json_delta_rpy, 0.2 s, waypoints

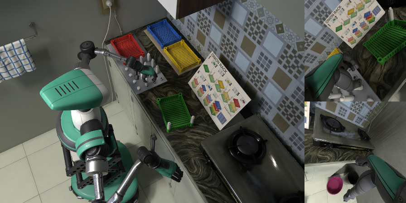R 341 -428 1143, 1 1 -100, 86 -51 0, 96, tips 15 -12 123, 21 106 124, 4 106 125, -13 107 122, -28 104 102. L 462 227 991, 1 1 -100, -99 15 -1, 32, tips 15 -24 124, 24 -70 125, 6 -70 125, -10 -41 65, -22 -39 59. Base. Camera 143 -824 2438, 17 52 -84, 95 -32 -1

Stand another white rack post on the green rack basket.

{"right": {"position": {"x": 0.1, "y": -0.4, "z": -0.5}, "rotation": {"roll": -0.2, "pitch": 0.2, "yaw": 0.7}}, "left": {"position": {"x": -2.5, "y": 58.1, "z": -12.7}, "rotation": {"roll": 0.3, "pitch": 0.1, "yaw": 3.0}, "thumb": {"thumb_x": 0.1, "thumb_y": 0.1, "thumb_z": 0.0}, "index": {"index_x": 0.0, "index_y": -0.1, "index_z": 0.0}, "middle": {"middle_x": 0.0, "middle_y": -0.1, "middle_z": 0.0}, "ring": {"ring_x": 0.0, "ring_y": 0.0, "ring_z": -0.4}, "little": {"little_x": 0.9, "little_y": 0.0, "little_z": -1.3}}, "base": {"forward": -0.3, "left": -0.1, "turn_left": 0.0}}
